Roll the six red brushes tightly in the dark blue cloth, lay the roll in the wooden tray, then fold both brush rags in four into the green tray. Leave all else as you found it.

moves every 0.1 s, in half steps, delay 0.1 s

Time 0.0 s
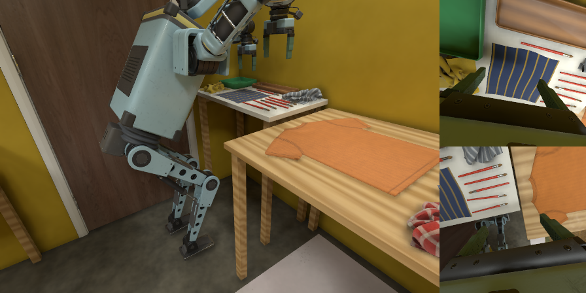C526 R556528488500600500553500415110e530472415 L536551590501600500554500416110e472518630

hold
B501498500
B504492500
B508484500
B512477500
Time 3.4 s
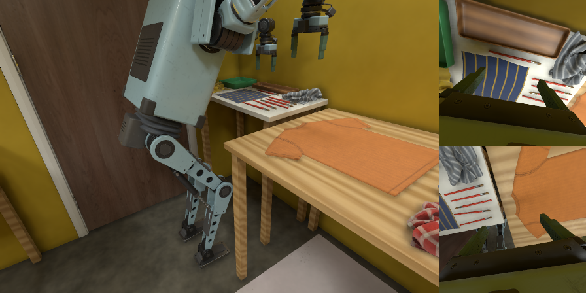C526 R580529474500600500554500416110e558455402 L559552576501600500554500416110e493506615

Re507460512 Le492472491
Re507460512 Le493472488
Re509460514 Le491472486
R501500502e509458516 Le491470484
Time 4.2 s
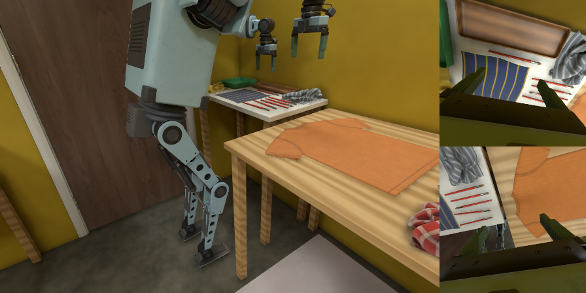C526 R580529474500600500554500416110e561438408 L559552576500600500554500416110e489494609

R500496500e500486506 Le495486491
Re500490503 L500496500
L500496500
hold
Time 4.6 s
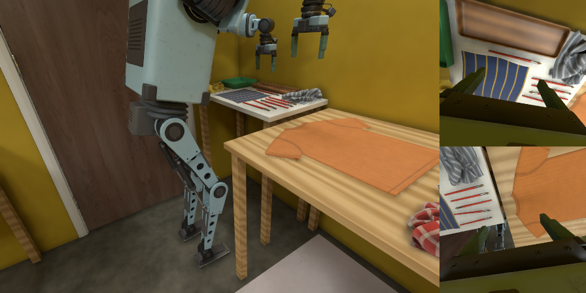C526 R580529474500600500554500416110e561434410 L559552576500600500554500416110e488491607

hold
hold
hold
hold
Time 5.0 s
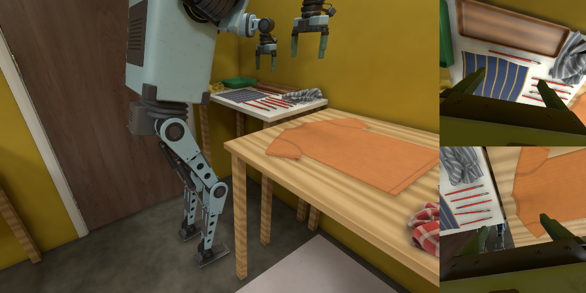C526 R580529474500600500554500416110e561434410 L559552576500600500554500416110e488491607

L501502502500508500496
L503506500500516500489
L503510500500526500500
L503514500500534500481
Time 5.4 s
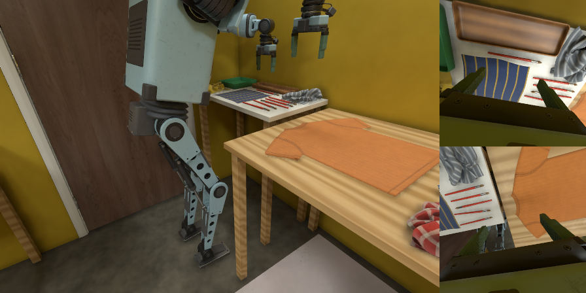C526 R580528474500600500554500416110e561434410 L560553576500600500547500412110e489491606

L503516500500538500500
L503514500500538500487
L504514499500536500500
L504516499500536500493
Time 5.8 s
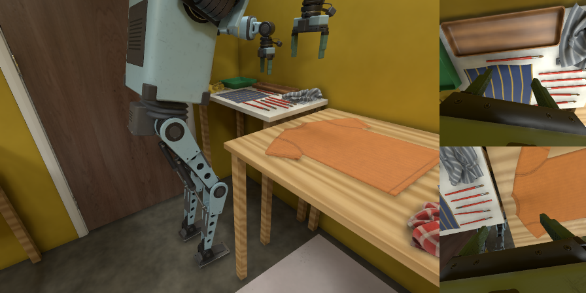C526 R580528474500600500554500416110e561434410 L561557577500600500517500401083e489493605

L503516500500538500500
L503516500500536500492
L503514500500536500500e503498497
L503514500499536498493
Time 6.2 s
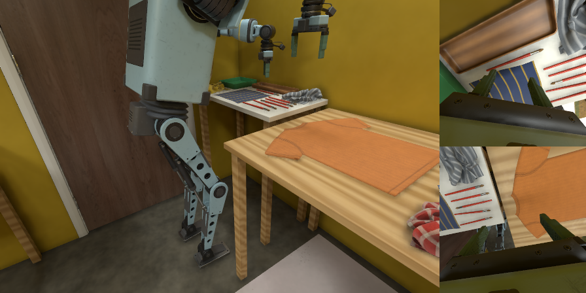C526 R580528474500600500554500416110e561434410 L561560576500600500492500400068e490495604

L503514500499536498500
L503516500500538500492
L506516500500538500500
L506516500500536500492
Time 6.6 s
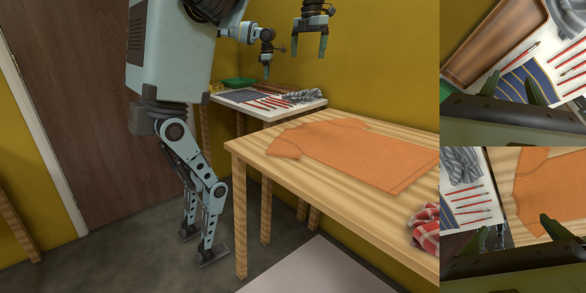C526 R580528474500600500554500416110e561434410 L562563577500600500464500407053e490495604

L503514500500536500500
L503514500500538500493
L503516500500538500500
L503516500502536499492
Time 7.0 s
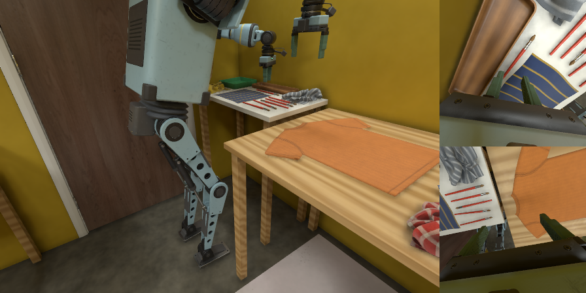C526 R580528474500600500554500416110e561434410 L563567577500600500439500421038e491497602

L503516500502536499500e503498495
L503514500500534500496
L503510500500530500500
L502510499500522500500
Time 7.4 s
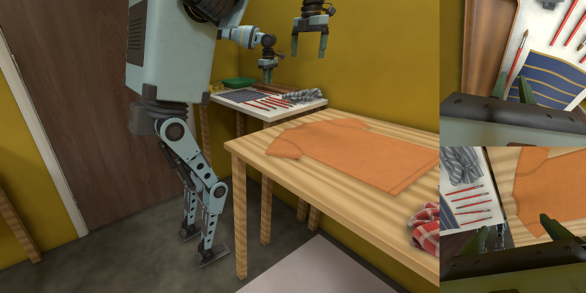C526 R580528474500600500554500416110e561434410 L563570577500600500418500442026e492498601

hold
L500502500500502500500
hold
hold
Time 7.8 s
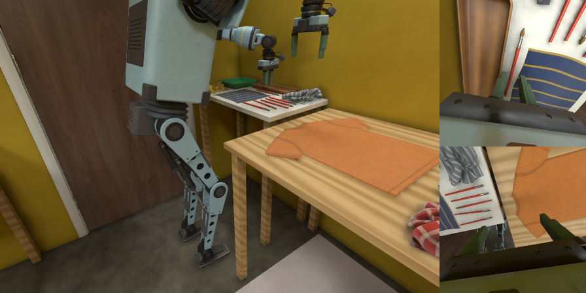C526 R580528474500600500554500416110e561434410 L563571577500600500416500446026e492498600

L500514500
L500530500500500500496
L500544500
L501546502
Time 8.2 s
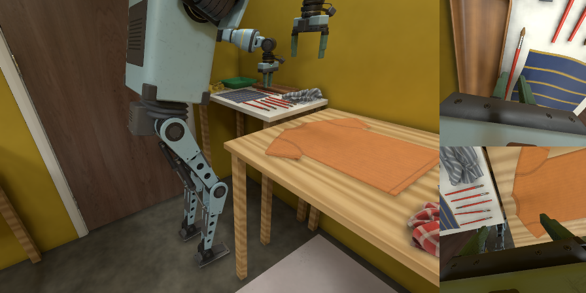C526 R580528474500600500554500416110e561434410 L563577577500600500416500446022e492502599

L500538500
L500522500
L500514500
L500510500
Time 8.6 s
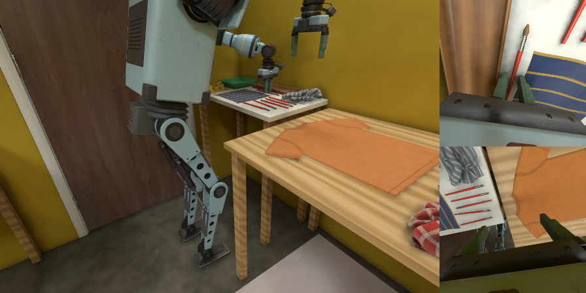C526 R580528474500600500554500416110e561434410 L563583577500600500416500446022e493505597

hold
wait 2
L500500500
L500498500
L501498502
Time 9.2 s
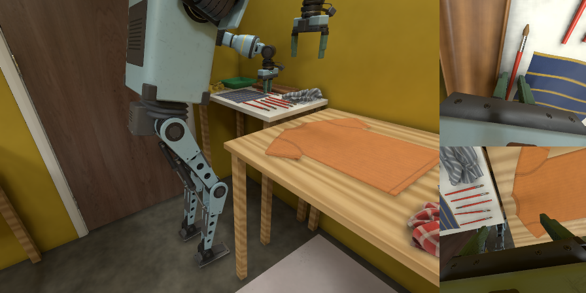C526 R580528474500600500554500416110e561434410 L563583577500600500416500446022e493505596

hold
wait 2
L500498500500500500496
hold
L500500500500500500496
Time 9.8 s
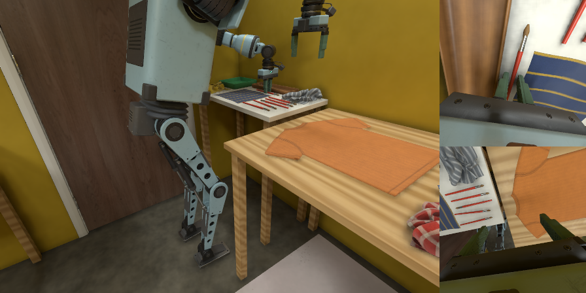C526 R580528474500600500554500416110e561434410 L563583577500600500416500446018e492505597

hold
L500500500500500500496
hold
L502500499500500500497
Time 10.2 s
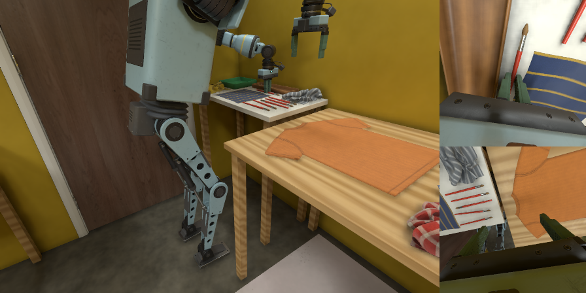C526 R580528474500600500554500416110e561434410 L563583577500600500416500446011e492505597

hold
hold
hold
L497486500
L490470501
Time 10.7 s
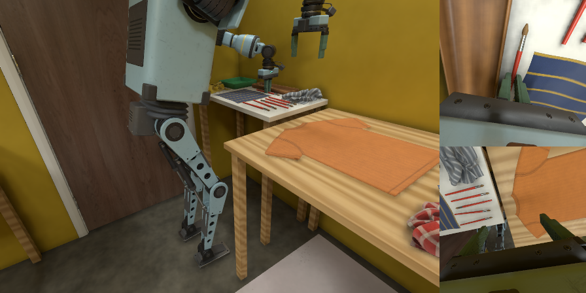C526 R580528474500600500554500416110e561434410 L563583577500600500416500446010e492504597

L467466501e477474541
L439474499
L423484499498502501500
L413494500
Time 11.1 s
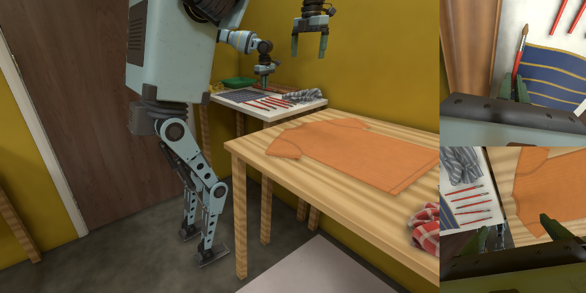C526 R580528474500600500554500416110e561434410 L557577577500600501416501446010e488501605

L411502499
L417508497500502500500
L438518497
L465528496
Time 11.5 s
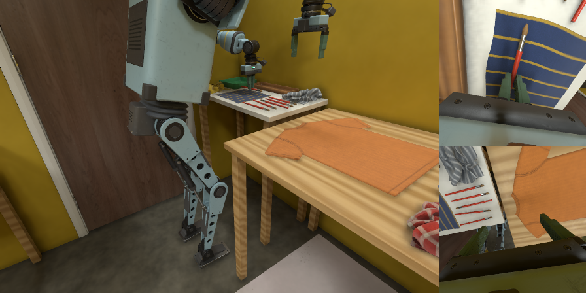C526 R580528474500600500554500416110e561434410 L538576576501600500415501447010e474500616

L482528497e493508501
L493522498498500501500e499504498
L498512501
hold
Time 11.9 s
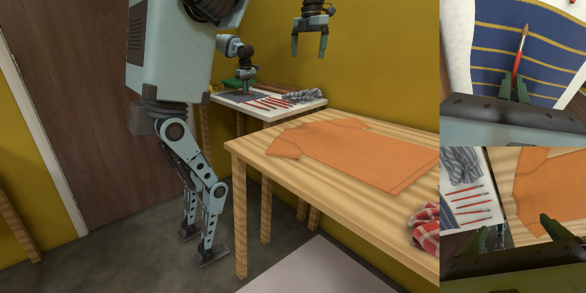C526 R580528474500600500554500416110e561434410 L533582576500600500415500447010e472503616

hold
hold
L500500500500500500513
hold
hold
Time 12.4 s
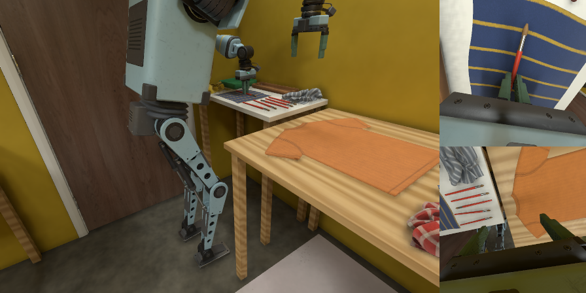C526 R580528474500600500554500416110e561434410 L533582576500600500415500447015e471503617

hold
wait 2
L500480500
L505460496
L522456476
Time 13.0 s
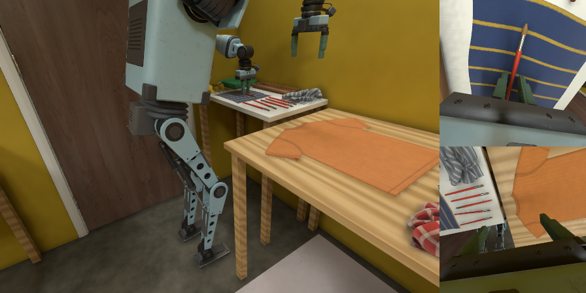C526 R580528474500600500554500416110e561434410 L533579576500600500415500447023e471501617

L541462455
L555476441
L561492436
L561496433e568502441
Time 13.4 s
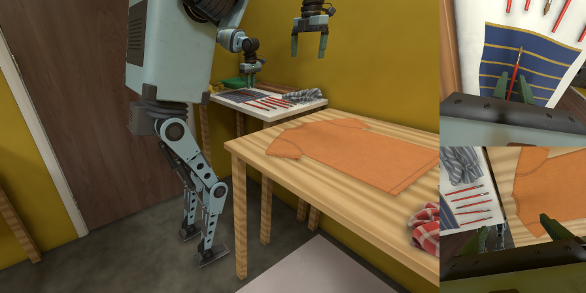C526 R580528474500600500554500416110e561434410 L540573568500600500415500447023e479500612

L561496433e564498439
L561496433
L561496433
L561496433
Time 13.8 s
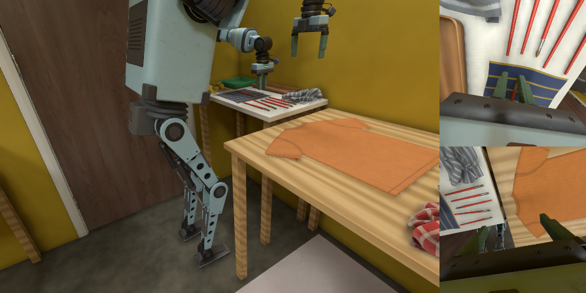C526 R580528474500600500554500416110e561434410 L554572553500600499415500447023e493500598

L561498433502498499500
L561502433
L557508437
L540520451
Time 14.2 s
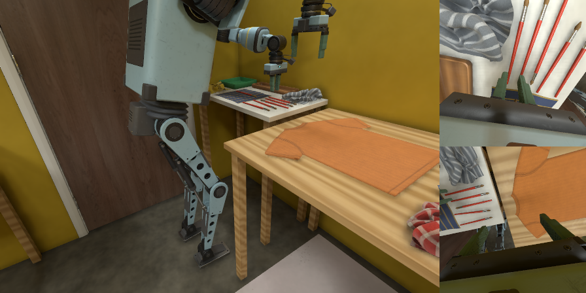C526 R580528474500600500554500416110e561434410 L567572538500600500415500447023e504502579

L522526471
L511520488
hold
hold
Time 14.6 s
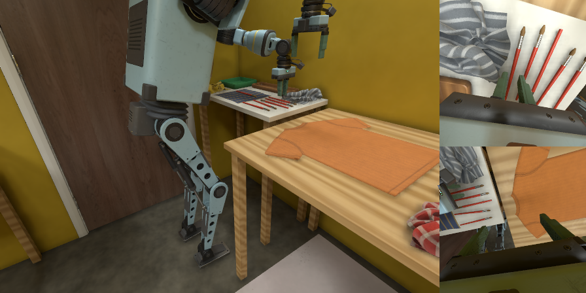C526 R580528474500600500554500416110e561434410 L573576530500600500415500447023e507504566

hold
hold
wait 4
L500506500
L500514500500500500497
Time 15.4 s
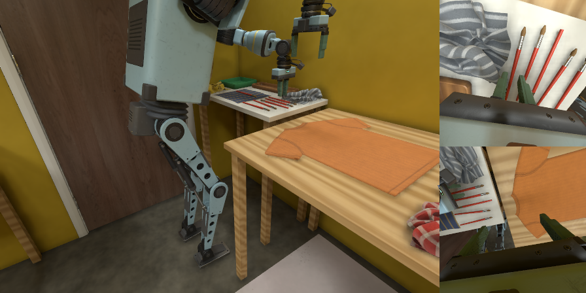C526 R580528474500600500554500416110e561434410 L573576530500600500415500447023e507504566

L500522500e501504492
L500526500
L500522500
L499518498
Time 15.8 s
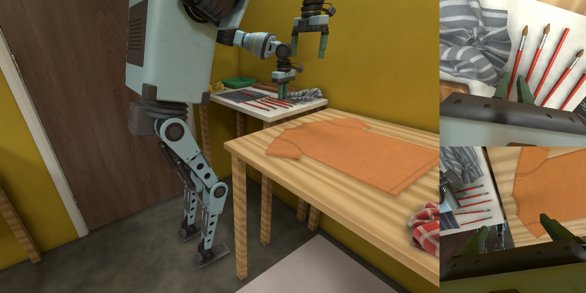C526 R580528474500600500554500416110e561434410 L573580530500600500415500447020e507505565

hold
hold
hold
L501500502500500500496
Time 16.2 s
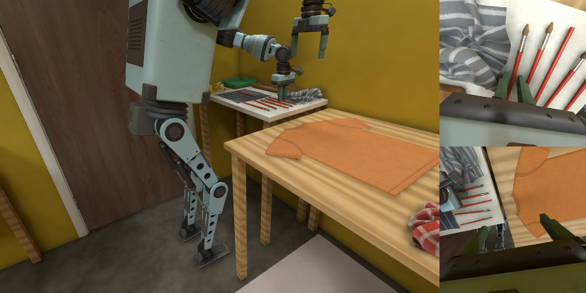C526 R580528474500600500554500416110e561434410 L573583530500600500415500447020e507507564

hold
L500500500500500500496
hold
L500500500500500500497
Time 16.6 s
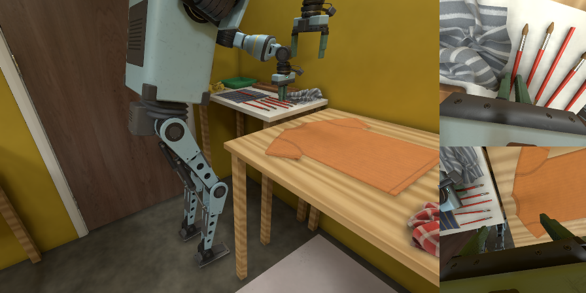C526 R580528474500600500554500416110e561434410 L573583530500600500415500447012e507507564

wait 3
L500500500500500500497
hold
hold
L499484498
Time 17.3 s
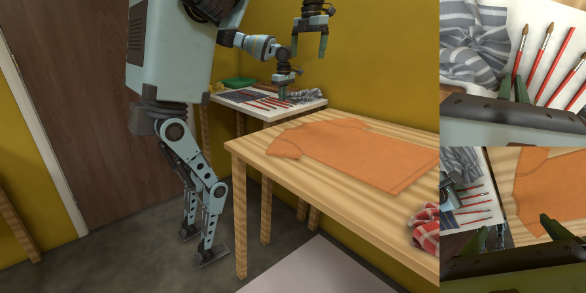C526 R580528474500600500554500416110e561434410 L573583530500600500415500447009e507507564

L494468502
L484458516
L469458529
L456472544
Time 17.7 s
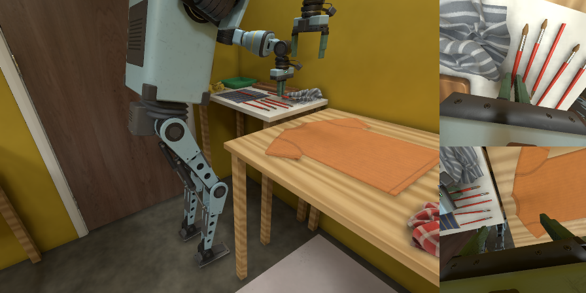C526 R580528474500600500554500416110e561434410 L571576532501600500415501447009e507504569

L445490556498500501500e465490586
L441500560e459492584
L439500561
L439502561
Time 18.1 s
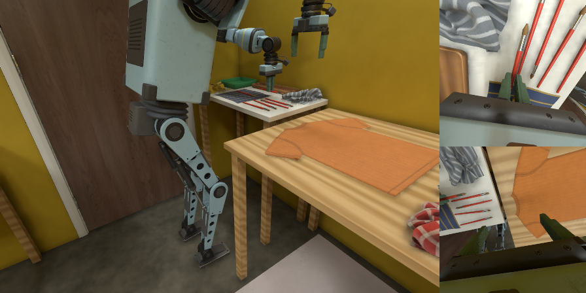C526 R580528474500600500554500416110e561434410 L559573545501600500415500447009e500501588

L439502561
L439502561
L439500561e445490562
L441500560e444486558
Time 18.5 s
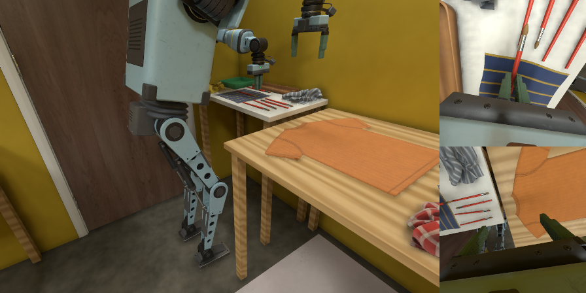C526 R580528474500600500554500416110e561434410 L546573558501600500415500447009e488501604

L442500562500502500500
L448506557
L456514547
L470520533
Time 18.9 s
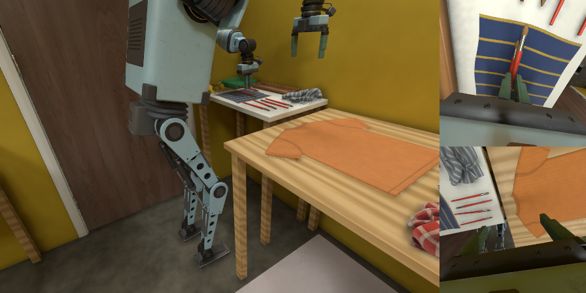C526 R580528474500600500554500416110e561434410 L532575572501600500415500447009e472499617

L486518517
L495512507
hold
L500500500
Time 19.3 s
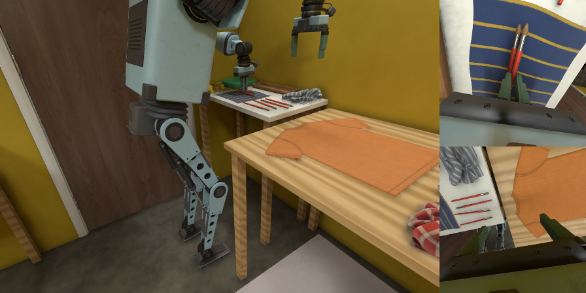C526 R580528474500600500554500416110e561434410 L531577575501600500415500448009e470500618

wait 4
L502500499
hold
hold
hold
L500502500
L500506500
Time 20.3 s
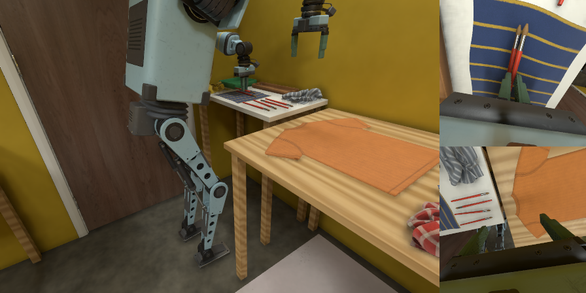C526 R580528474500600500554500416110e561434410 L531577575500600500415500448009e470500618

L500510500
L500512500
L500510500
L500508500
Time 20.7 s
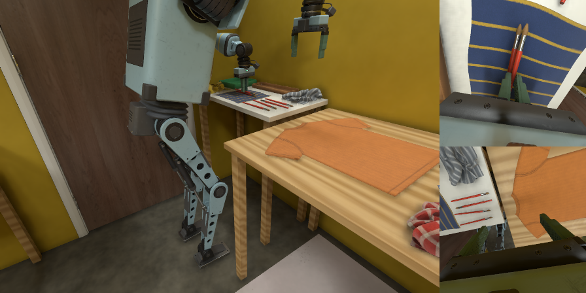C526 R580528474500600500554500416110e561434410 L531580575500600500415500448009e470502618

hold
hold
hold
L501500502500500500509
hold
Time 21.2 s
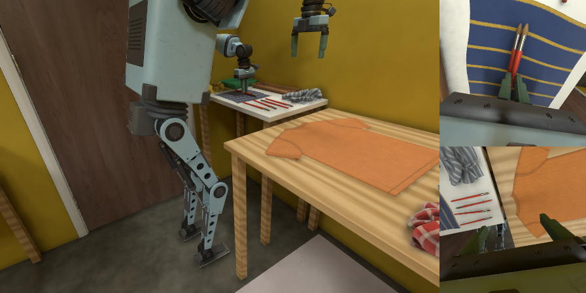C526 R580528474500600500554500416110e561434410 L531580575500600500415500448009e470502617

L502500499
hold
hold
hold
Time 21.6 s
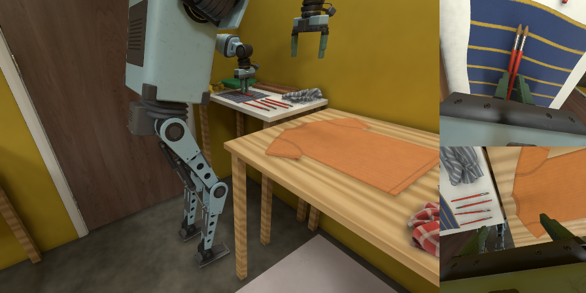C526 R580528474500600500554500416110e561434410 L531580575500600500415500448018e471502617

L503484495
L510468487
L527470464
L544482440e557494462
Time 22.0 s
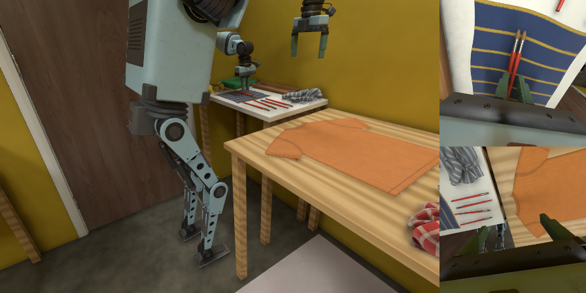C526 R580528474500600500554500416110e561434410 L533576572501600500415500447018e472501617

L550492429
L551494431
L550498429
L552498428
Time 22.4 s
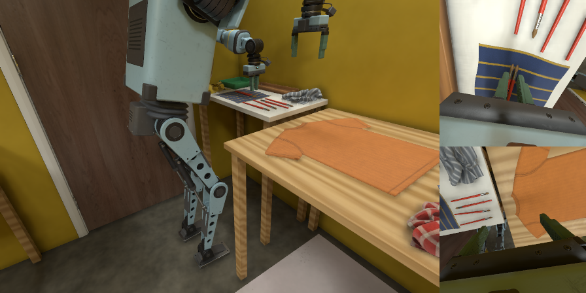C526 R580528474500600500554500416110e561434410 L544574557500600500415500448018e484501607

L552498428
L551496431e553498432
L551496431
L553498429500502500503
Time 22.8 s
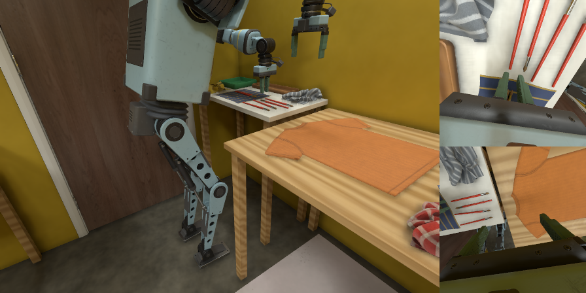C526 R580528474500600500554500416110e561434410 L555574541500600500415500447018e496502593

L551502431
L548506433
L537516448
L523522465
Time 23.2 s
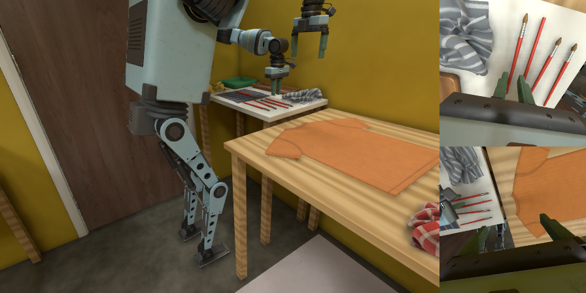C526 R580528474500600500554500416110e561434410 L566575526499600500414499448021e505503574

L511514485
L503504497
hold
hold
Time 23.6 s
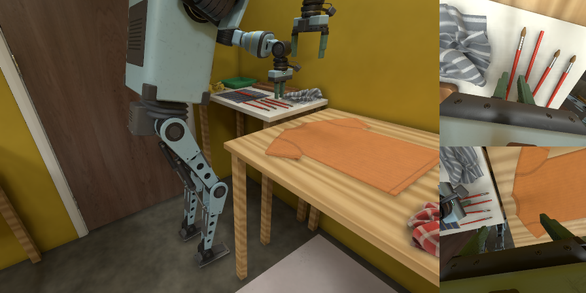C526 R580528474500600500554500416110e561434410 L568577523500600500414500448021e507505567

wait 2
L500506500
L500512500
L499518498
L499522498
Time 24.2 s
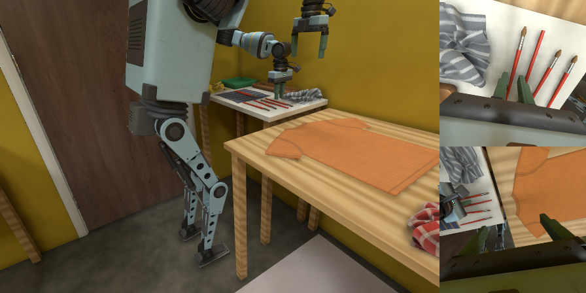C526 R580528474500600500554500416110e561434410 L568579523500600500414500448021e506506567

L500520500500498500500
L501514502
L500508500
hold
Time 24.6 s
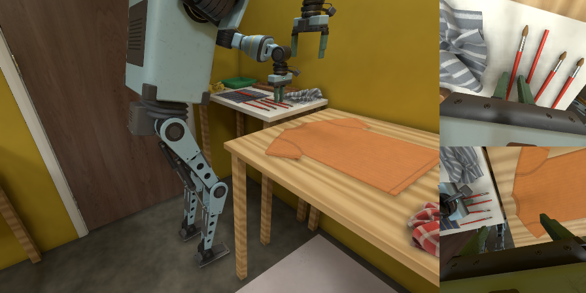C526 R580528474500600500554500416110e561434410 L568582523500600500415500447021e506508566

hold
hold
L500500500500500500496
hold
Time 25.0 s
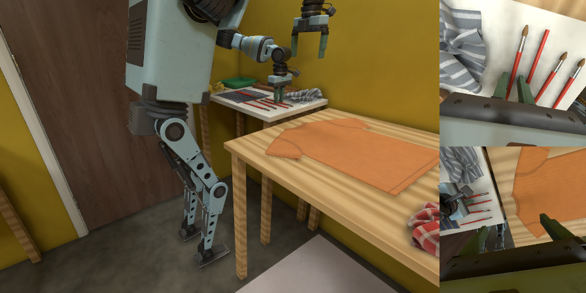C526 R580528474500600500554500416110e561434410 L568583523500600500415500448020e506508565

L501500502500500500496
hold
L500498500500500500497
hold
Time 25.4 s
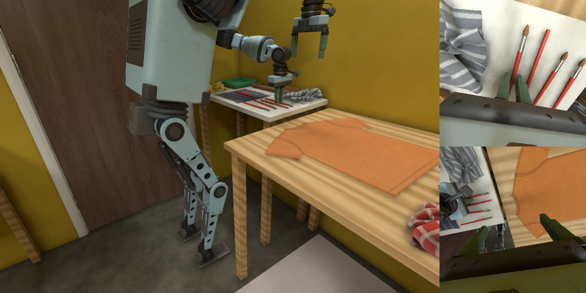C526 R580528474500600500554500416110e561434410 L568583523500600500415500448011e506508565

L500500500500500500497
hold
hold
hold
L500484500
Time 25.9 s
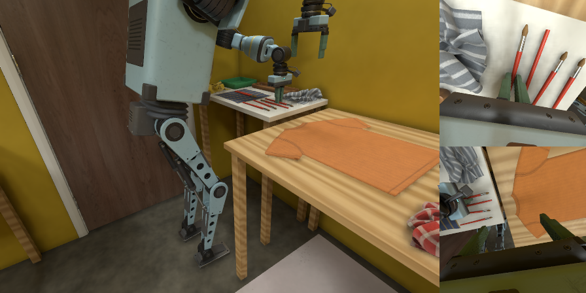C526 R580528474500600500554500416110e561434410 L568583523500600500415500448010e506508565

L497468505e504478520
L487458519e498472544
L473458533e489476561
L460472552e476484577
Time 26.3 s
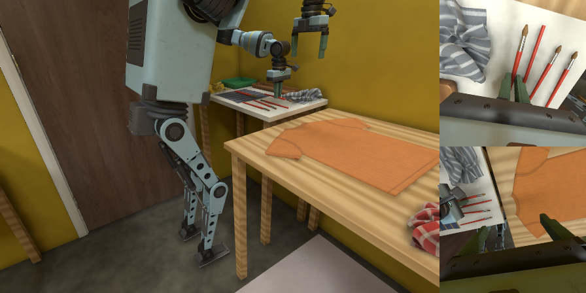C526 R580528474500600500554500416110e561434410 L566576526500600500415500448010e506504570

L449492564500500500500
L444502568
L446502569
L446502569
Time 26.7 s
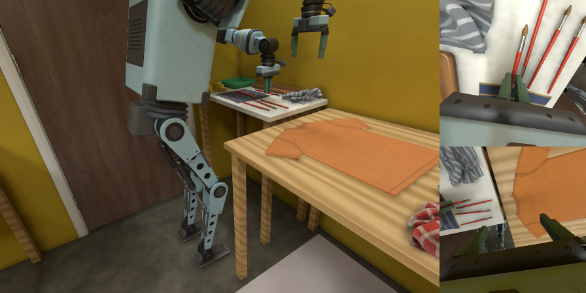C526 R580528474500600500554500416110e561434410 L555573540501600500415500448010e499503588

L444502568e452490567
L444502568
L446500569
L444504568
